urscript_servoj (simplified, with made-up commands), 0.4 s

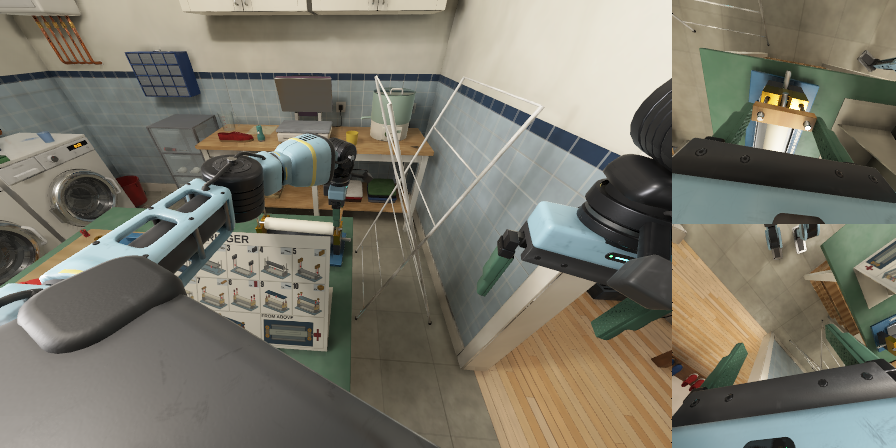R joints 101 29 -62 116 -76 114 -90, 346 -116 1193, 0 0 -100, 0 100 0, 110. L joints 98 23 -98 40 -85 83 -54, 632 299 990, 0 1 -100, -95 -33 0, 81. Torso joints 506. Base. Head 27 40. Camera 104 39 1441, 68 35 -64, 45 -89 0
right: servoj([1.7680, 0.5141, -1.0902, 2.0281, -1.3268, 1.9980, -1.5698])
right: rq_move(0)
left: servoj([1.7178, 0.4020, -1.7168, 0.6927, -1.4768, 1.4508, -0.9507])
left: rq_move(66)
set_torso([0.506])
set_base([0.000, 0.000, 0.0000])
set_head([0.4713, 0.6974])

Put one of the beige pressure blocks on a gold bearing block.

right: servoj([1.7677, 0.5150, -1.0899, 2.0284, -1.3268, 1.9980, -1.5704])
left: servoj([1.6573, 0.3736, -1.7195, 0.6384, -1.4863, 1.3961, -0.9740])
left: rq_move(94)
